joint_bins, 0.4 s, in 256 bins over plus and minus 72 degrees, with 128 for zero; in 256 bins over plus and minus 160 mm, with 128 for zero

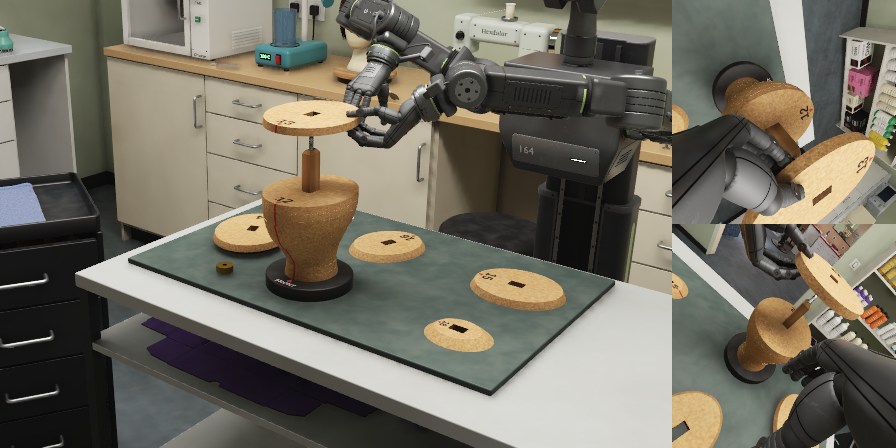R joints 150 60 -126 121 91 -70 58, 470 -236 1121, 0 0 -100, 100 0 0, 77, tips 13 -5 104, 17 84 106, 3 84 106, -11 84 102, -23 83 88. L joints 107 10 -96 66 -70 33 -12, 657 -151 1179, 45 -89 13, -17 6 98, 8, tips 13 -27 105, 18 -49 106, 3 -47 106, -10 -45 102, -23 -44 92. Torso joints 673. Base. Camera 1923 733 1591, -76 -54 -36, -59 81 2

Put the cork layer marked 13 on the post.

128 128 128 128 128 128 128 245 128 128 128 128 128 128 128 128 128 128 128 128 128 128 128 124 129 124 131 123 122 130 0 128 128 128 128 128 128 128 128 128 128 128 128 128 128 128 128 128 128 128
